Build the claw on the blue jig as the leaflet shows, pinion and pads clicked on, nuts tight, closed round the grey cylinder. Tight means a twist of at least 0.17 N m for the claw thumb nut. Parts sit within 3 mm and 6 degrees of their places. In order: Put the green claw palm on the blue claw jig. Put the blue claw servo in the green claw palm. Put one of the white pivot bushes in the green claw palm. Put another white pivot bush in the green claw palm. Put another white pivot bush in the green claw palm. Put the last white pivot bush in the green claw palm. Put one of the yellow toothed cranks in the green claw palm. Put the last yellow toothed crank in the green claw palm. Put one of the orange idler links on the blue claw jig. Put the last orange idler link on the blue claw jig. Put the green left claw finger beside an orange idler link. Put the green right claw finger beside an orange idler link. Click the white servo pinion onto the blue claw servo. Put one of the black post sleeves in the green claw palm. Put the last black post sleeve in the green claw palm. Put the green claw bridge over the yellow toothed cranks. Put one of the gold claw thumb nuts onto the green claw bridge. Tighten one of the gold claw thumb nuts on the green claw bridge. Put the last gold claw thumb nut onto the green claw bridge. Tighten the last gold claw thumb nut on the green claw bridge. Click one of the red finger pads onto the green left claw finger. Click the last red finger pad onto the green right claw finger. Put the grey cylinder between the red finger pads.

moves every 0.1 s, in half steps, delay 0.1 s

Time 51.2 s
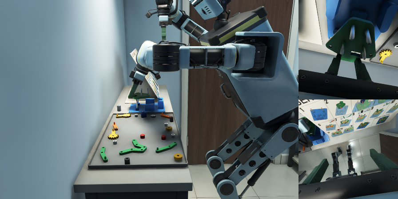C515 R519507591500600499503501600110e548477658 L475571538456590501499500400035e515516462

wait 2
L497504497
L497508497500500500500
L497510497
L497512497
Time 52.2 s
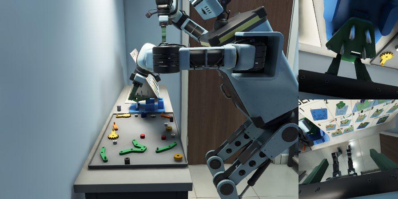C515 R519507591499600499503501600110e548477658 L475575537457590500500500400035e515518462

L496512499
L496512499
L496512499
L496512499
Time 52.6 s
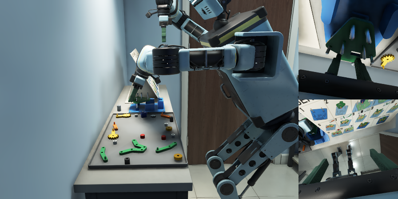C515 R519507591499600499503501600110e548477658 L475577537457590500500500400035e515520462

L496512499
L496512499
L496512499
L496512499
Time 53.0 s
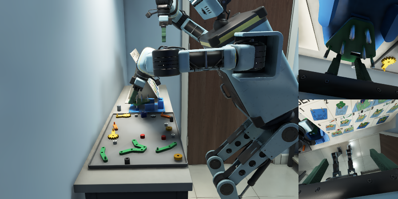C515 R519507591499600499503501600110e548477658 L475579537457590500500500400035e515521462

L496512499
L496512499
L496512499
L496510499
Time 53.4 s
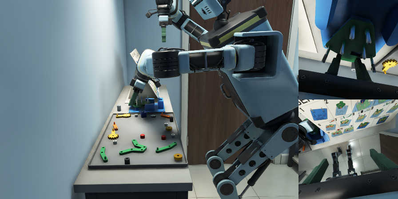C515 R519507591500600499503501600110e548477658 L476582537457590500500500400035e515522462

hold
hold
L500500500500500500500
hold
hold
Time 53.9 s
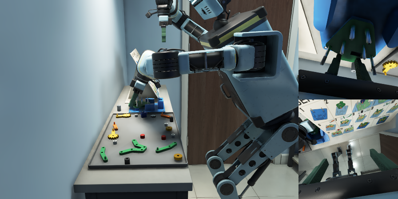C515 R518507591500600499503501600110e548477658 L476582537457590501500501400035e515523462

hold
L500500500500500500510
hold
hold
hold
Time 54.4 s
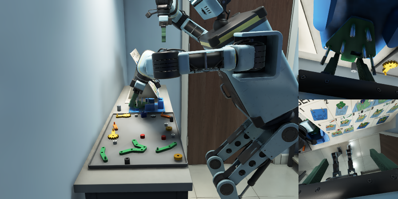C515 R519507591500600499503501600110e548477658 L476582537457590501500501400045e515523462

hold
L497488500
L497470500
L499446499
L501430496500500500481
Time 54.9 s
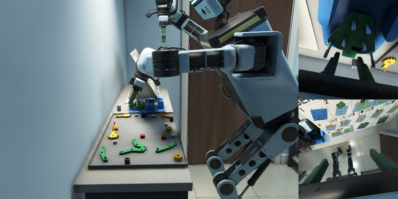C515 R518507591500600499503501600110e548477658 L475576537457590501500501400045e515520461

L514434467500490492500
L534454428502476477500
L546478400504466466500e525486428
L551496392506460462500
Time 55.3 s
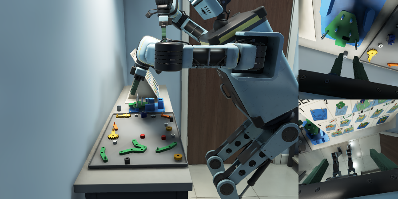C515 R519507591500600499503501600110e548477658 L481565524470595496515501401026e518514451

L551512395508460461500
L547528402511462464500
L535542429509470473500
L521550460506480481500
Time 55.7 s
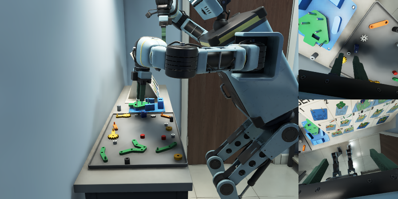C515 R519507590499600499503501600110e548477658 L491570504495600499541501409026e527519435

L509536484502490489500
L503516494
L500502500500498500500
L500500500
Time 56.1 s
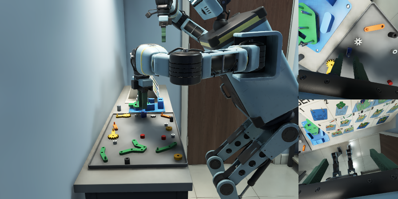C515 R519507591500600499504501600110e548477658 L492575502500600500546500411026e528522434

L500500500500500500500
hold
L501512501
L503528500501498499500e501506499
L501532499
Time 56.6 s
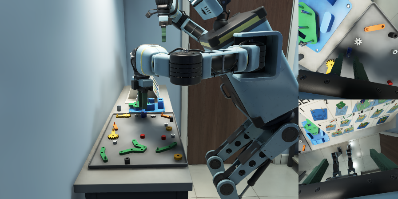C515 R519507591500600499504501600110e548477658 L492577502500600500546500411026e528522433

L500528497
L500518500
L500506500500500500474
hold
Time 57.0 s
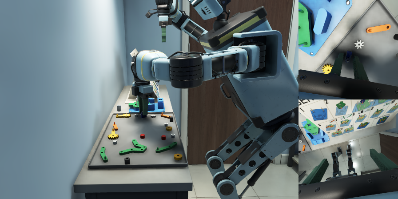C515 R519507591500600499503501600110e548477658 L492582502501600500547500412026e528524433

L500500500
hold
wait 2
L500498500
L501480501499494499500
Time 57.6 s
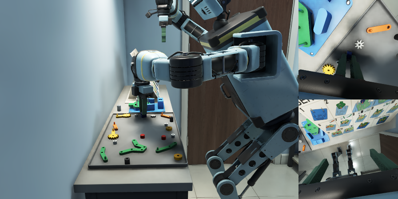C515 R519507591500600499503501600110e548477658 L492582502501600501547500412011e528524433

L500456503499486499500
L498432511498468496500
L494418524497448492500
L486424544498436490500e472460545
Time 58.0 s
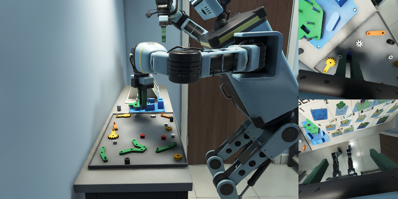C515 R519507591500600499503501600110e548477658 L492568504504600499567497426011e526518437

L480442563498432490500e467468559
L475466577501430490500e466478569
L472486586502430491500
L470506592502434491500
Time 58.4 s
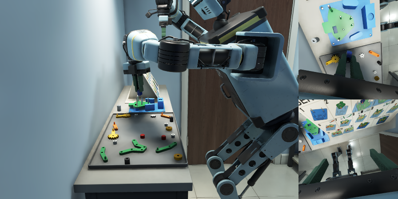C515 R519507591499600499503501600110e548477658 L486560521511599503595491469011e518513452

L467522595504438493500
L477542566504458496500
L490560526
L499560501e500526497
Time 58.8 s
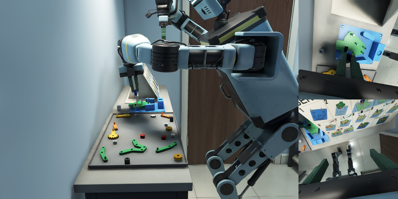C515 R518507591500600499504501600110e548477658 L482568535513599509599487499011e514518464

L500544497
L499524499
hold
hold
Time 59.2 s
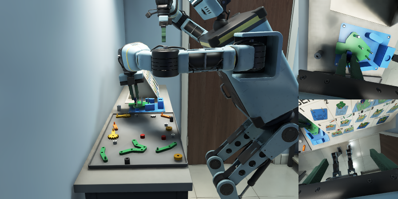C515 R519507591500600499503501600110e548477658 L482574534513599509599487498011e514521463

L501500499
hold
L503500500497500500500
L503500500496500499500
L501502501496500499500
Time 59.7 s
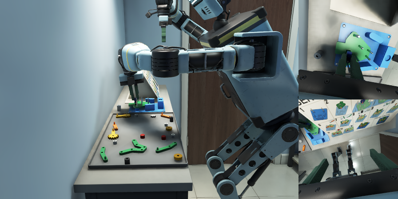C515 R519507591500600499503501600110e548477658 L482574534513599508599487499011e514520464

L500506500
L500510500
L500510500
L500508500
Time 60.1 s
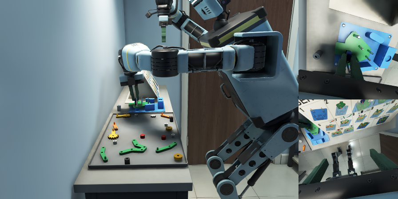C515 R519507591500600499503501600110e548477658 L482576534514599506599487499011e514521464

L500508500
hold
L499504499
L497504497
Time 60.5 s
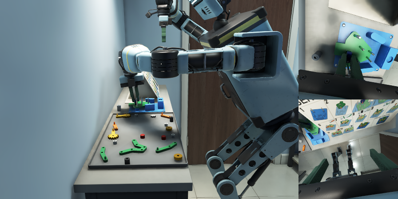C515 R519507591500600499503501600110e548477658 L482577534513599507599487499011e514522464

L496504496
L497504497495500506500
L499504499492500512500
L501504499489500515500
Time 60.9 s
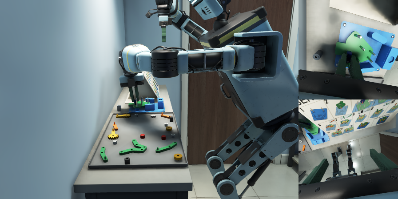C515 R519507591500600499503501600110e548477658 L482577534509599504600491499011e514521464

L503506500488500516500
L501506501491500513500
L501504501
L501506501
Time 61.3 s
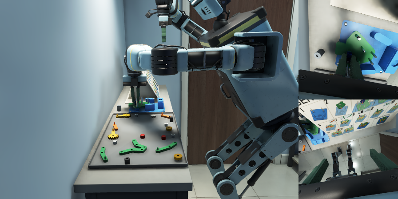C515 R519507591500600499503501600110e548477658 L482578534501600498600499499011e514520465

L500510500
L500512500
L500512500
L500510500
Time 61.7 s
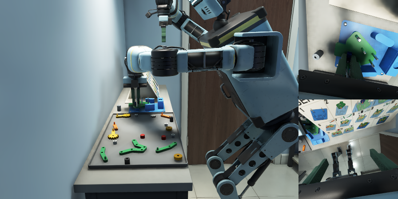C515 R519507591500600499503501600110e548477658 L482580534501600498600499499011e514521465

hold
hold
L500502500499500499510
hold
hold
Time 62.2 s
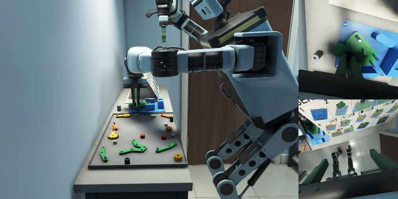C515 R519507591500600499503501600110e548477658 L482581534501600497600499499021e514521465

hold
L500494500
L500478500
L500456500e500472500
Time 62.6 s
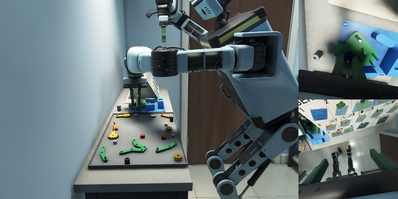C515 R519507591500600499503501600110e548477658 L482579534501600497600499499021e514520465

L500436500e501462499
L512436481500498500505e506464479
L534454439500494500500e519476433
L553474404503492500500e534488395
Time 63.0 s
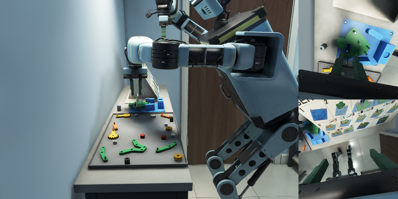C515 R518507591500600499504501600110e548477658 L486567529501600497600499501026e516513459

L561490390503490500500
L562498389501488499500
L562502391500486497500
L563502390501486499500
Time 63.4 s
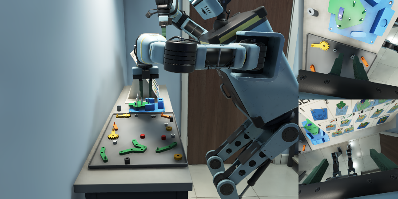C515 R519507591500600499503501600110e548477658 L499565505501600499599499510026e528514434

L563504387500486500500e589502397
L561514390500488500500
L557534400501488499500
L546554420501490499500
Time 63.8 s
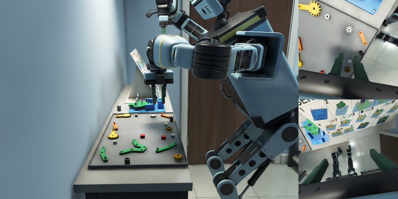C515 R519507591500600499503501600110e548477658 L512568481500600500598500520026e549516413

L526564454499494499500
L511554480499496499500
L503528494
hold
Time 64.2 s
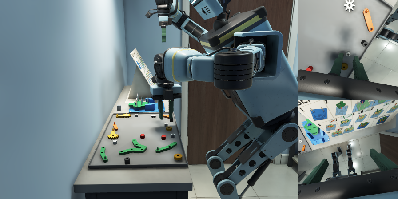C515 R518507591500600499504501600110e548477658 L516579475501600500597499523026e556520409

hold
L500514500
L499528501
L499532501
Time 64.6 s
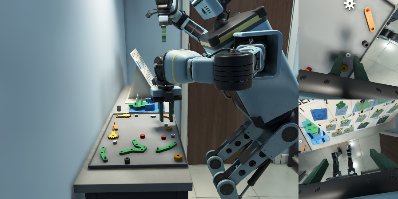C515 R519507591500600499504501600110e548477658 L516582475501600500597499523026e556522409

L500526500
L503514500
L500504500
hold
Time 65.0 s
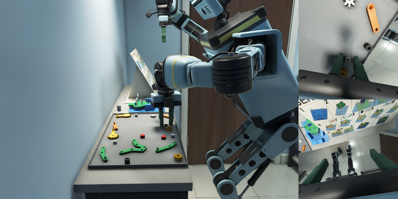C515 R519507591500600499503501600110e548477658 L516585475501600500597499523026e556523409

L500500500500500500474
hold
hold
hold
L500496500
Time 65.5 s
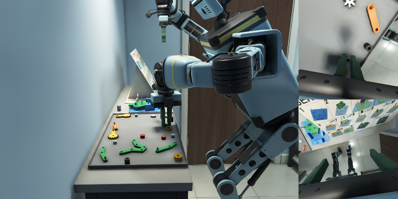C515 R519507591500600499503501600110e548477658 L516585475501600500597499523012e556523409

L500478500500498500500
L499454504500494500500e497478500
L494430516500484500500
L486418533500476500500
